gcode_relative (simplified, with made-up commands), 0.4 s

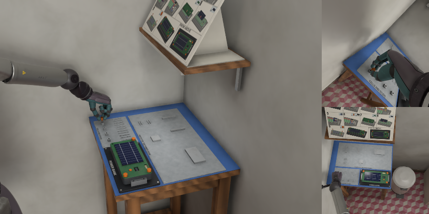R 582 262 38, 5 -1 -100, 100 -5 5, 6, tips 15 36 125, 24 57 126, 6 57 126, -10 40 61, -21 39 55. Base. Camera -9 -928 771, 53 71 -47, 80 -60 0

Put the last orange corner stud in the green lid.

G91 G1 X-22.2 Y-68.1 Z26.3 A-0.1 B0.0 C8.6 S0.0
M100 (ring) 0.1 0.5 -1.8
M100 (little) 0.0 0.5 -1.2
